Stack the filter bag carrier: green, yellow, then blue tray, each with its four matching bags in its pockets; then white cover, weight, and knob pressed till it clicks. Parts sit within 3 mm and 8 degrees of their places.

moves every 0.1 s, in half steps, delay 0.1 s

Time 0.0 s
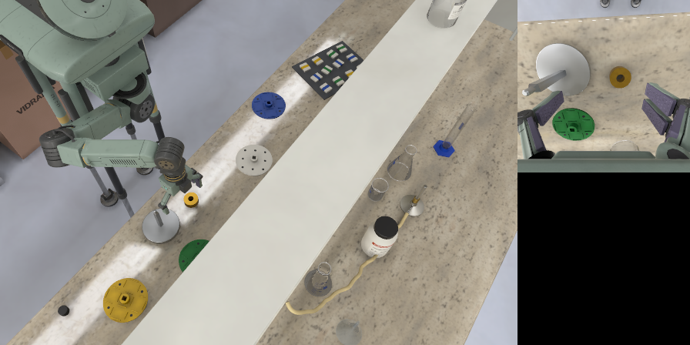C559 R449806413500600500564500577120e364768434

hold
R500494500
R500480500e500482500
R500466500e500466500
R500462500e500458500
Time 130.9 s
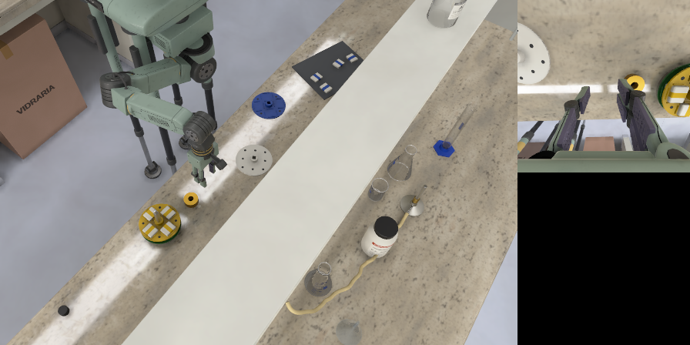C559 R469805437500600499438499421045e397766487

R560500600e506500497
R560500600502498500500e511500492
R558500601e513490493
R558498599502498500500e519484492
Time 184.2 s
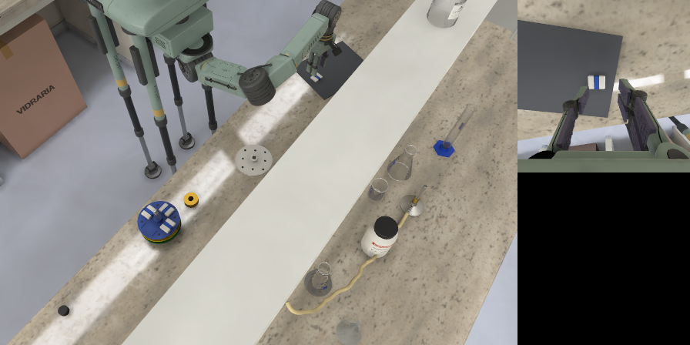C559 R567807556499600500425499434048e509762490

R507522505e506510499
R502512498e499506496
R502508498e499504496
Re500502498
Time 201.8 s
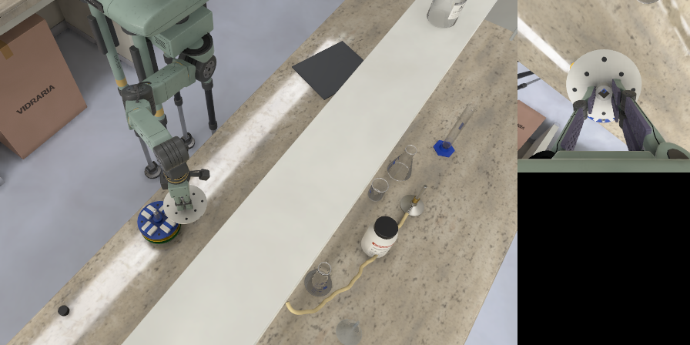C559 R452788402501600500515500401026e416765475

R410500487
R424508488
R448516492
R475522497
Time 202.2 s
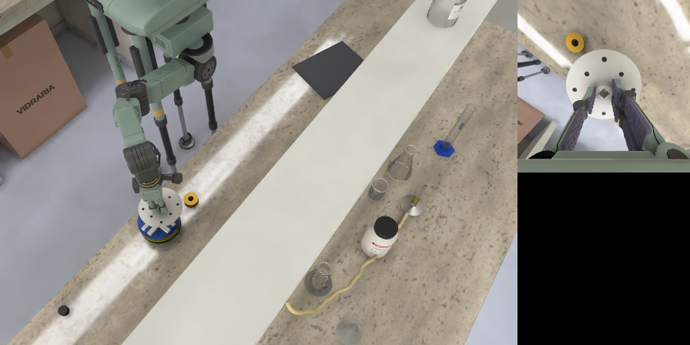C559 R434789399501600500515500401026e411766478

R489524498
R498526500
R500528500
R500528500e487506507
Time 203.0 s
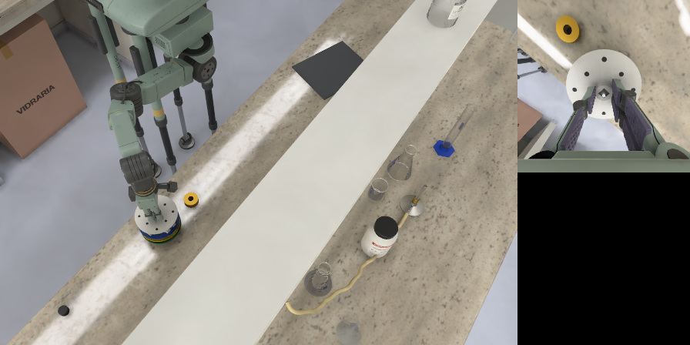C559 R431800399500600500515500401026e405769480

R500518500500500500521
R498508500
hold
hold
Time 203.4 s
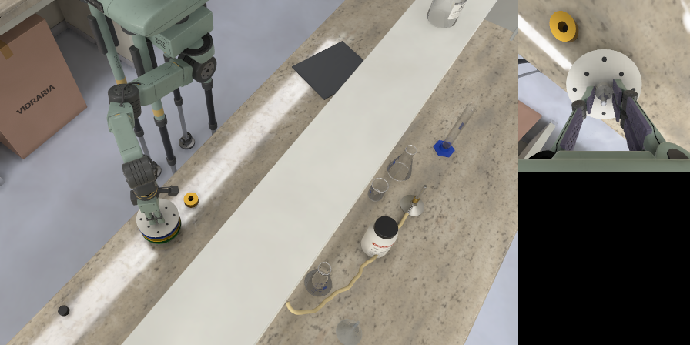C559 R431805399500600500516500401032e403771480

hold
hold
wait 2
R500484500
R502468502
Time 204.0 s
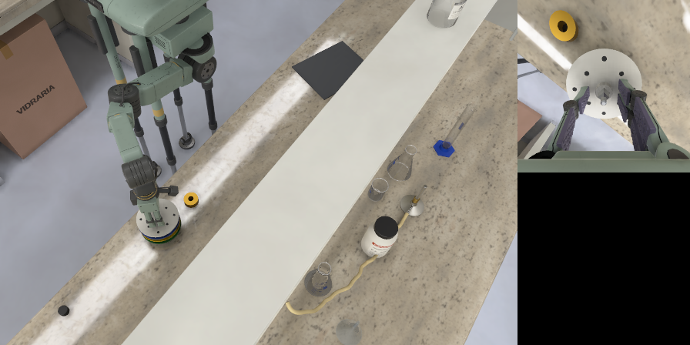C559 R431805399500600500516500401048e403771480

R510450508
R518446517500502500516
R533450534
R548464550500504500500
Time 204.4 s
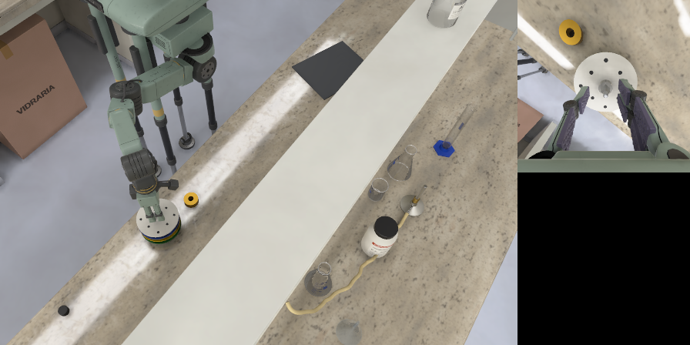C559 R432796400500600500515500401048e406767480

R558484560500504500500
R561500564500504500500
R556516558500504500500
R548532548502504500500
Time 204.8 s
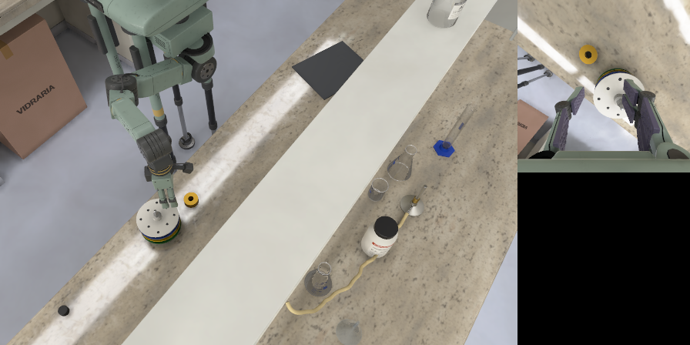C559 R443792412500600499513499401063e402764485

R538550538502504500500
R530564529502504500500
R518566519
R508564511502502498500
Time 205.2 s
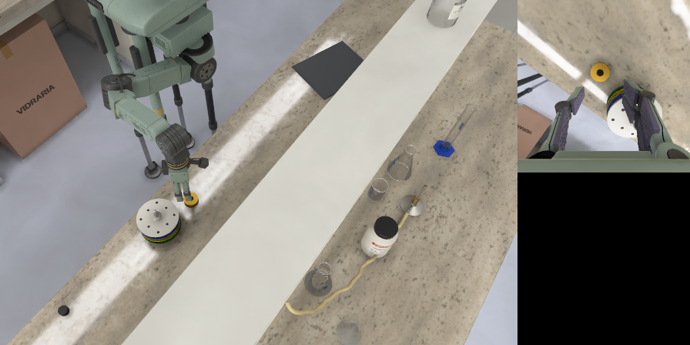C559 R452801420499600499510499400064e397768486

R503546504
R500526500
R500510500
R500506500
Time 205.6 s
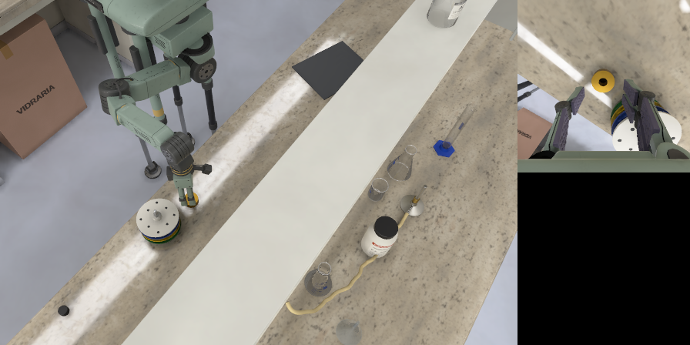C559 R453810421500600500509500400064e395772486

hold
hold
hold
R502520502
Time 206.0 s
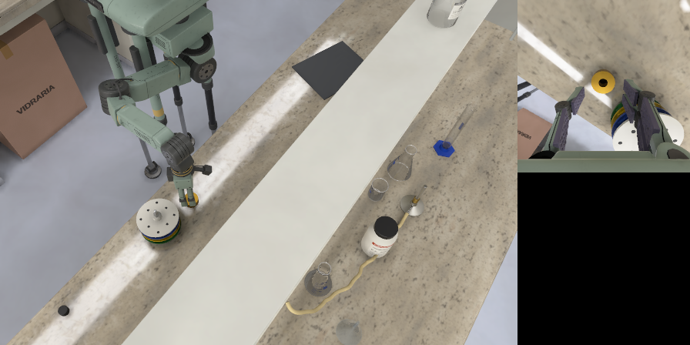C559 R453811421500600500509500400064e395773486

R505542503
R504552501
R502544500500500500475
R502532500
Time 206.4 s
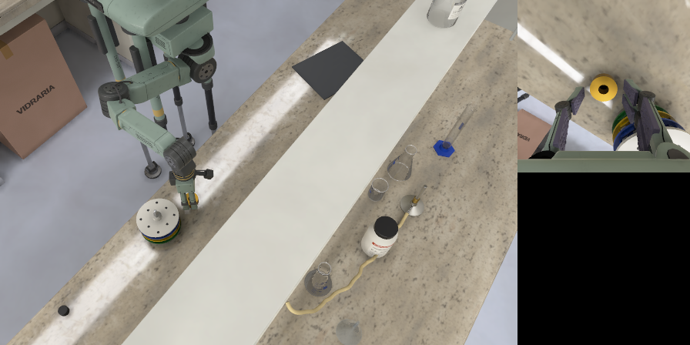C559 R454819421500600500509500400064e393776486

R500518502
R500506500
hold
hold
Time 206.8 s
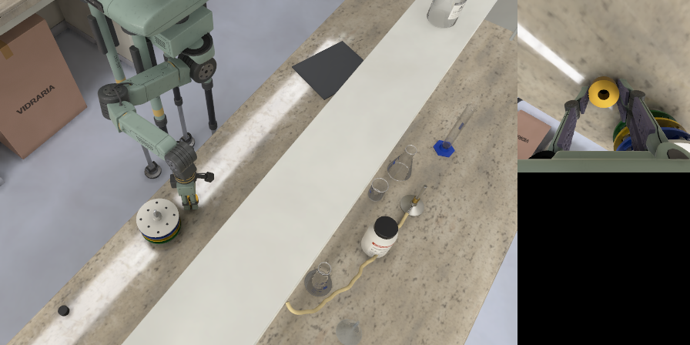C559 R454822422500600500509500400045e393778486

hold
R500500500500500500493
R500494500500500500504
R500482500
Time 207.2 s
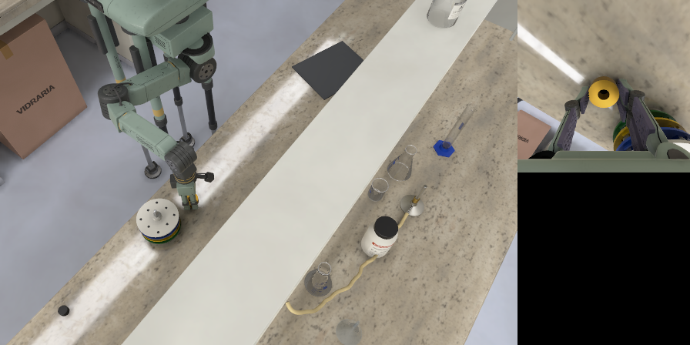C559 R454822422500600500509500400044e393778486

R502456500
R502428498
R501412494500496500500
R499408486
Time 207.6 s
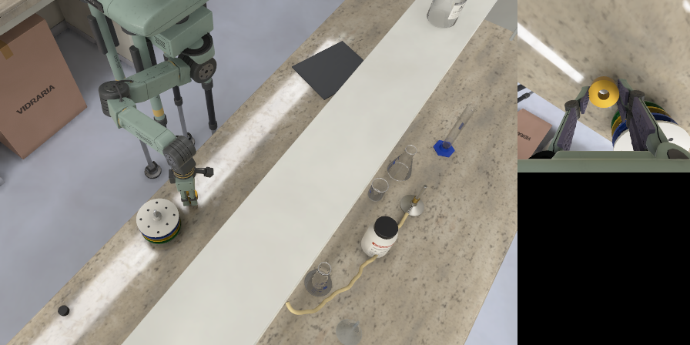C559 R454812421500600500509500400044e394774486

R500416478500494500500
R499426472
R499440464498496500500
R500450455498496500500
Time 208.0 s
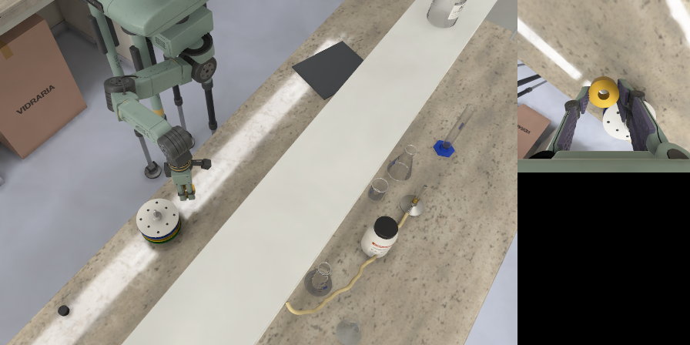C559 R453796416500600501512501401044e401767484

R498464449
R498476447500498502500
R499486453498498502500
R499492465
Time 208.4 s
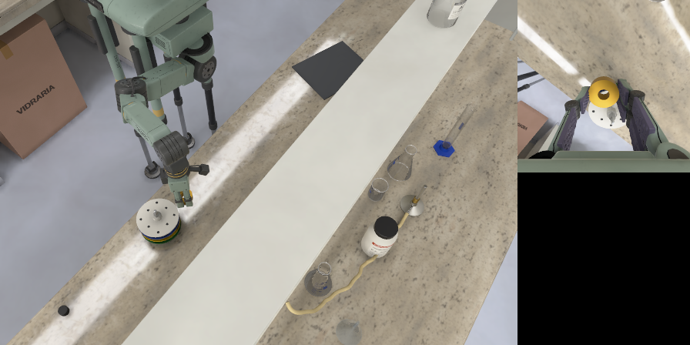C559 R453789406500600501515501401044e411763479

R498498480
R498498488
hold
hold
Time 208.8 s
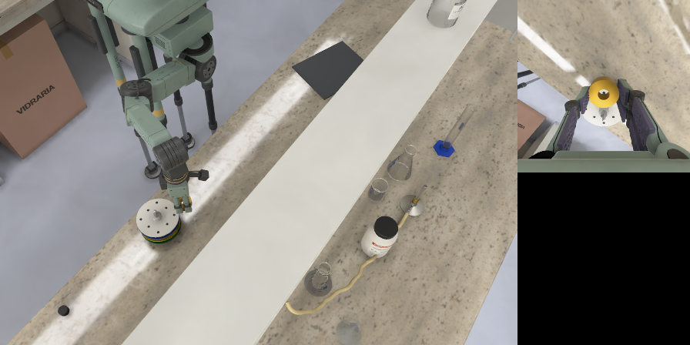C559 R453789402500600500515500401044e415763477

hold
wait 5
R479498496
R454498493
R429498491
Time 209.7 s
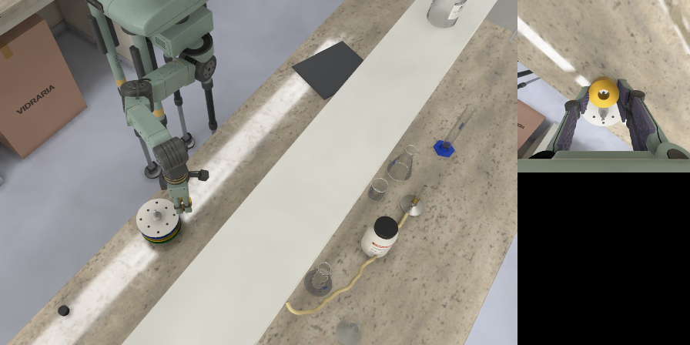C559 R452789402499600500515500401044e415763477

R420500489
R422502488500500500500
R433508490
R458514494
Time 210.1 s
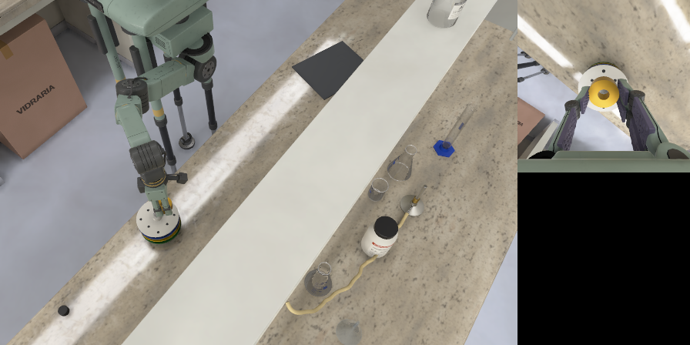C559 R435789399500600500515500401044e410764479

R481520498
R494524499
R498524500
R500522500
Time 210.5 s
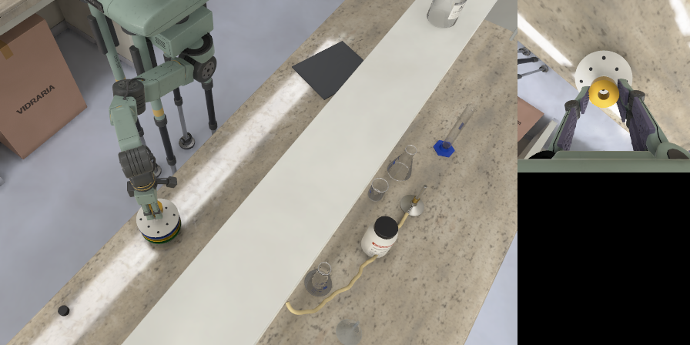C559 R431793399500600500515500401044e408765479

R502522500
R500522500
R500522500
R500518500
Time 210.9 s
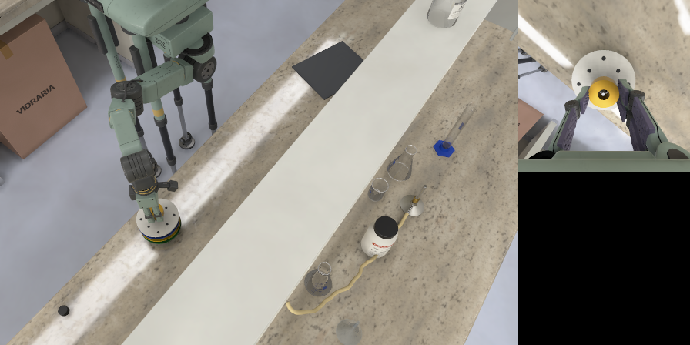C559 R431798399500600500515500401044e406768480

R500512500500500500520
hold
hold
hold
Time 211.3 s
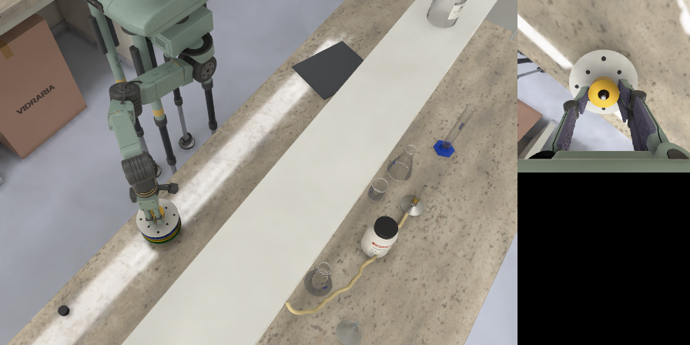C559 R431801399500600500515500401050e405769480

hold
hold
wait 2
R500490500
R500478500
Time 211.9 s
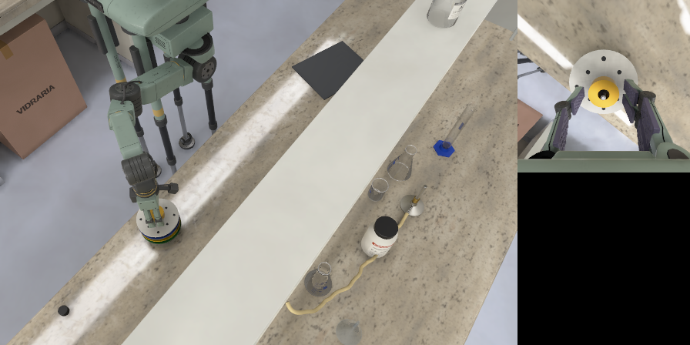C559 R431801399500600500515500401064e405769480

R502458500500508500500
R500446500500516500500
R500448502500514500500
R500464500500508500500
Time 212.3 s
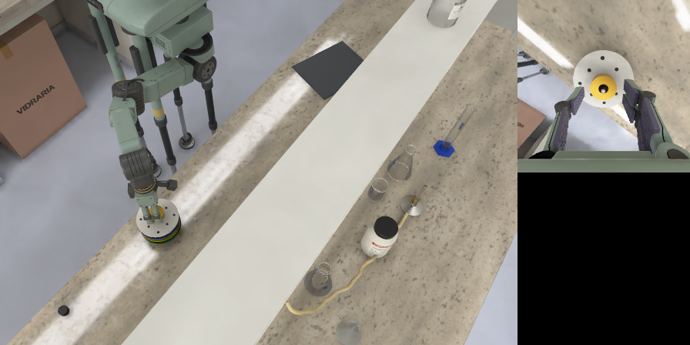C559 R431793398500600500510500400064e408765479

R500482500
hold
hold
R500500500
hold
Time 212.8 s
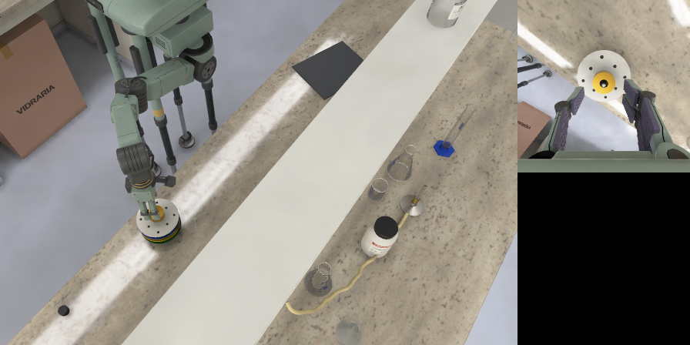C559 R431788399500600500506500400064e411763479

Re501510494
Re500520490
hold
hold
hold
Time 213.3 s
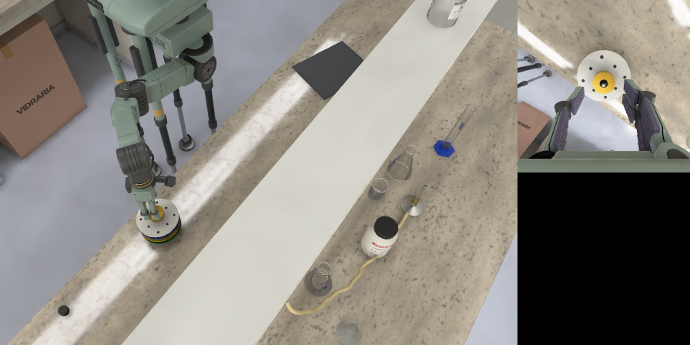C559 R431788399500600500506500400064e411766478

hold
B502497498
B505491494
B509484490
B513477486
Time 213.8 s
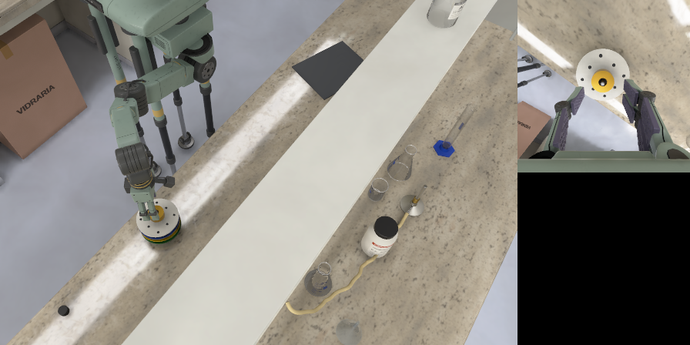C559 R430788397500600500506500400064e410765476

B516471482
B519466478
B521461475
B522458474
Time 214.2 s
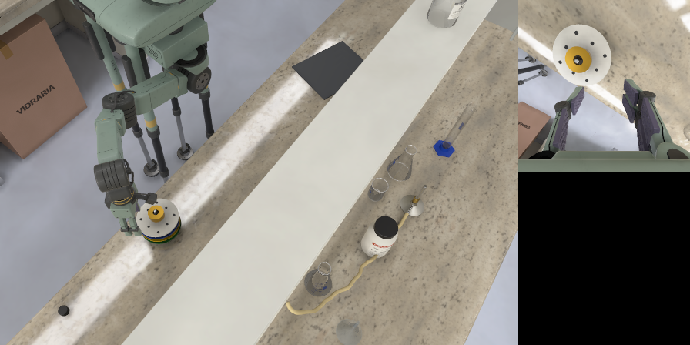C559 R418788384500600500501500400064e401765464

B523457473
B524456472
B523457472
B522459474
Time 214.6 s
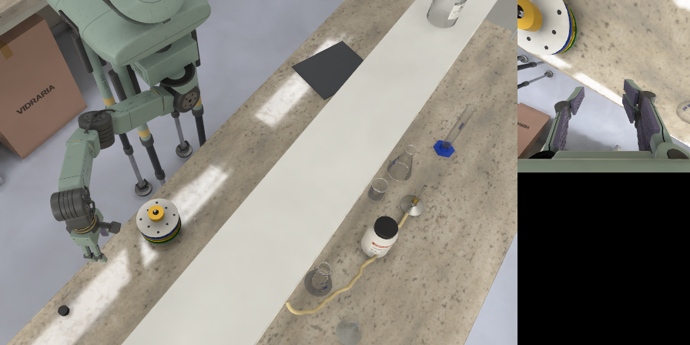C559 R397788365500600500493500400064e387765446

B521462476
B519466478
B516470481
B513476484
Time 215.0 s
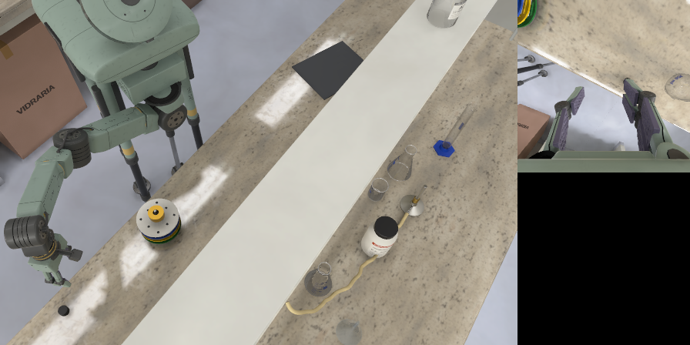C559 R377788349500600500486500401064e373765430

B510483489
B506491494
hold
hold
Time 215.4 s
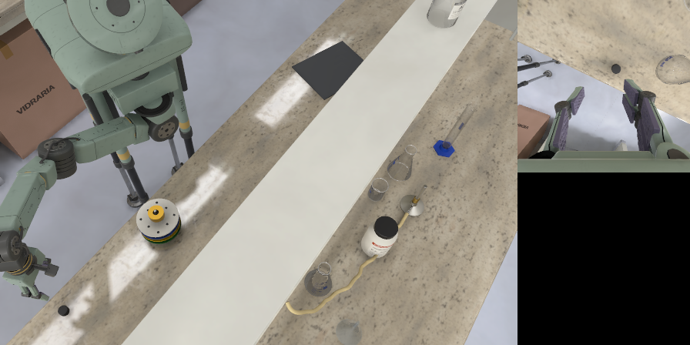C559 R367789341500600500482500402064e365765423

hold
hold
hold
R502522489500500500480
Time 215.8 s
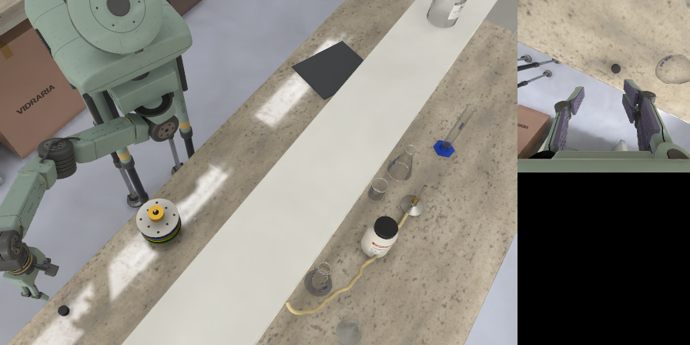C559 R367788341500600500483500402064e365765423

R504546479
R506574466
R507584462
R506576466500498500500
